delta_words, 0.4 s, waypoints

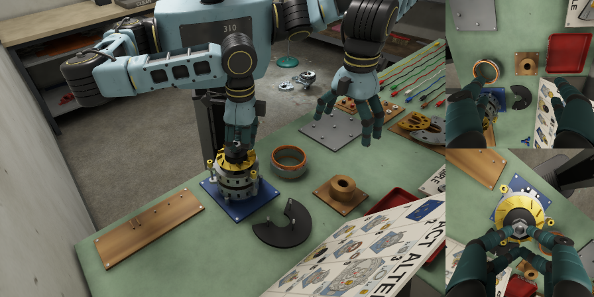R 10 443 528, 0 100 0, 32 0 95, 16, tips 19 -16 129, 19 16 130, -19 4 125, -19 -4 125. L 238 393 515, 0 100 0, 58 0 -81, 108, tips 19 62 131, 19 -62 132, -19 -62 132, -19 62 131. Base. Camera 611, -6 65 76, 100 9 0

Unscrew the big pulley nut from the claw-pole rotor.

R left 5 up 2 away 20 ccw 63 close 14t500536476i500450455m500464466r500536466 L right 0 tipaway 0 open 1t500500500i500500500m500500500r500500500 B500500500
